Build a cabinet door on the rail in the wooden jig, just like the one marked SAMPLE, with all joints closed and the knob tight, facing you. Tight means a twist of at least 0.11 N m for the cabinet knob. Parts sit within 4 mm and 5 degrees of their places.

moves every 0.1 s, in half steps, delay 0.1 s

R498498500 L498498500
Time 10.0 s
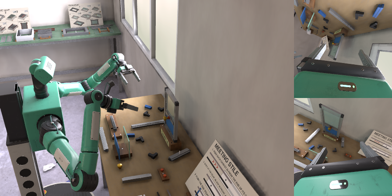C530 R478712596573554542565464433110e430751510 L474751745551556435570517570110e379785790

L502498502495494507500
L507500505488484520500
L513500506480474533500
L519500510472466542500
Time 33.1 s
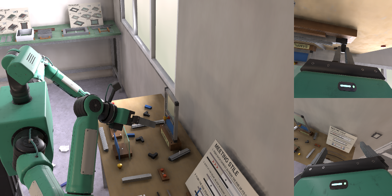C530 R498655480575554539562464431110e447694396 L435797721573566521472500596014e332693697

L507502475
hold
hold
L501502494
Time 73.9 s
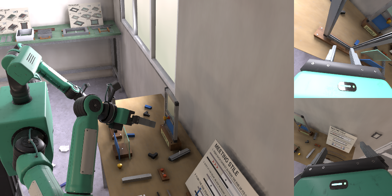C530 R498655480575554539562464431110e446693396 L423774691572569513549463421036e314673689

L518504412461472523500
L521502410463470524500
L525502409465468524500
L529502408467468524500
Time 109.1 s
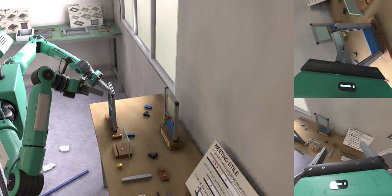C530 R448655533575554539562464431110e397693449 L438738693576558470454580537004e315682752

L496508497507500473500
L496508497507500471500
L494510497509500471500
L494510499509500473500
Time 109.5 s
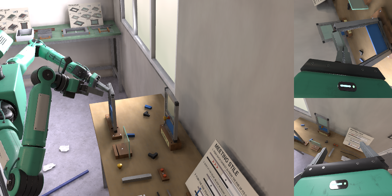C530 R448655533575554539563464431110e397693449 L437739693585544473469586542004e311691752

L496510499507500475500
L496508499504500478500
L496504499503500486500
hold
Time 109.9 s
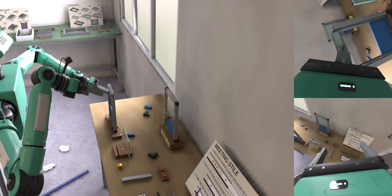C530 R448655533575554539563464431110e397693449 L437742693592530474484588546004e308701752

hold
hold
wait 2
L498498498
hold
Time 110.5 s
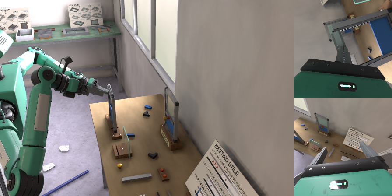C530 R448655533575554539562464431110e397693449 L437742693593528475486588546004e307702751

hold
L498498500
hold
L498500500
L498512500500500498500
L498526500503500496500
L498538500
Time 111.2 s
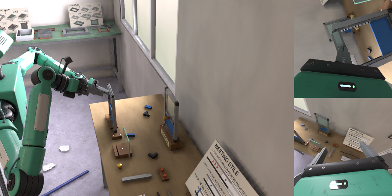C530 R448655533575554539562464431110e397693449 L437743693593528475487588546004e307703751

L496548499
L496560499
L498570500
L498574500
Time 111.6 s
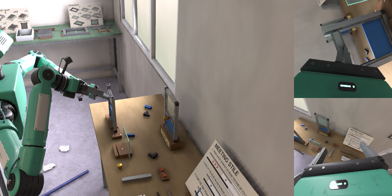C530 R448655533575554539563464431110e397693449 L437753693593527475487587547004e308710750

L498574500
L496562499
L496546499e504534489
L496524499
